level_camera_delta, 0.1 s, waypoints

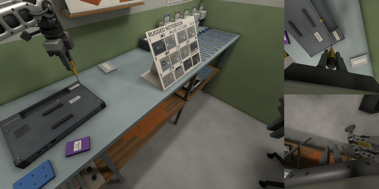R 393 327 161, 0 100 0, -29 1 -96, 13. L -309 283 441, 0 100 0, -10 0 99, 24. Base. Camera 1303, 0 72 69, 100 0 0

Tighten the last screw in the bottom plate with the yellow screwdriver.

R500500500499500500500 L501506501500501500476 B500500500
